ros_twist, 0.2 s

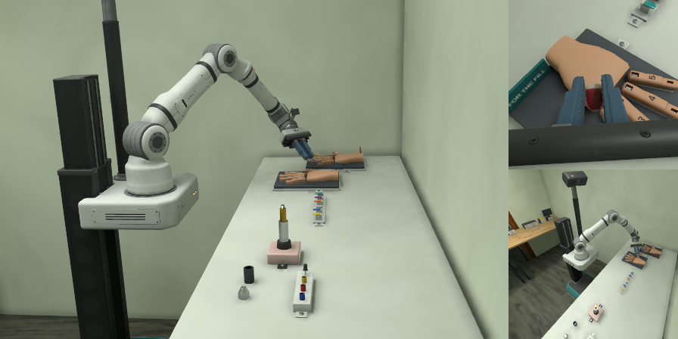R 537 379 102, 52 -59 -62, -75 -67 0, 17. Base. Camera 661 -1678 581, -15 96 -25, 99 14 -4

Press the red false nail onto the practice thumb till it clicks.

twist: {linear: {x: -0.026, y: 0.158, z: -0.021}, angular: {x: 0.00, y: 0.01, z: -0.31}}
gripper: {position: 0.000}
cmd_vel: {linear: {x: 0.000, y: 0.000}, angular: {z: 0.00}}
